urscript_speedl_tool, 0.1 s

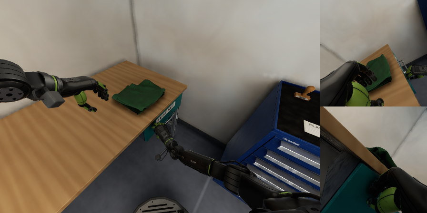R -38 684 451, -41 64 65, -35 -77 53, 6, tips 15 36 124, 21 57 126, 4 57 126, -13 58 122, -28 60 110. L -219 305 313, 10 98 17, -48 20 -86, 40, tips 15 -19 124, 21 -74 125, 4 -74 125, -13 -75 122, -27 -77 109. Base. Head -6 46. Camera 1403, 0 72 70, 100 0 0

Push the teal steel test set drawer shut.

speedl(in_tool([-0.010, -0.007, -0.014, 0.00, 0.00, 0.00]), a=5) # right
rq_move(237) # right
set_thumb([0.000, 0.000, 0.000]) # right
set_index([0.000, 0.000, 0.000]) # right
set_middle([0.000, 0.000, 0.000]) # right
set_ring([0.000, 0.000, 0.000]) # right
set_little([0.000, 0.000, 0.000]) # right
speedl(in_tool([0.000, 0.000, 0.000, 0.00, 0.00, 0.00]), a=5) # left
rq_move(147) # left
set_thumb([-0.003, 0.010, 0.000]) # left
set_index([0.000, 0.000, 0.000]) # left
set_middle([0.000, -0.010, 0.000]) # left
set_ring([0.000, -0.010, 0.000]) # left
set_little([0.000, -0.015, 0.000]) # left
set_base([0.000, 0.000, 0.00])
set_head([0.00, 0.00])
